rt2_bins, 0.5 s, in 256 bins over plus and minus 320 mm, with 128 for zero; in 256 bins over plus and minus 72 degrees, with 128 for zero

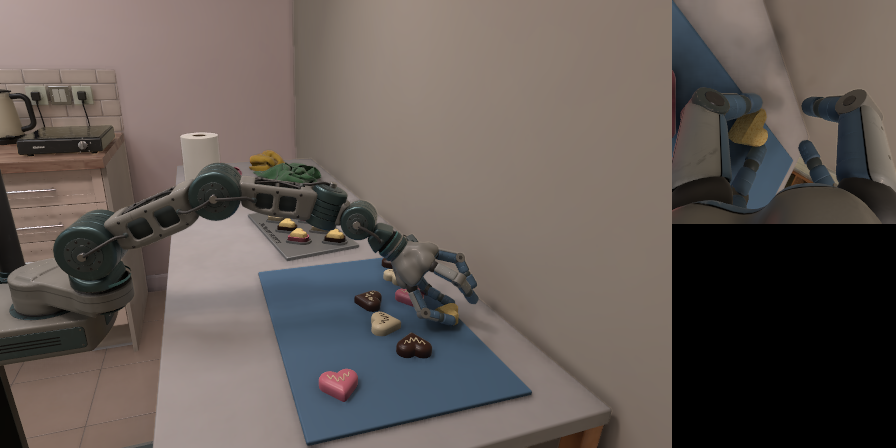R 880 -338 59, 70 -43 -58, -2 -81 58, 70, tips 0 -48 157, 42 0 156, 0 41 156, -47 0 157. Base. Camera 394 -1010 517, 29 89 -35, 95 -30 1

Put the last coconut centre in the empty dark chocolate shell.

0 128 130 137 128 128 129 168 128 128 128 128 128 128 128 128 128 128 128 128 128 128 128
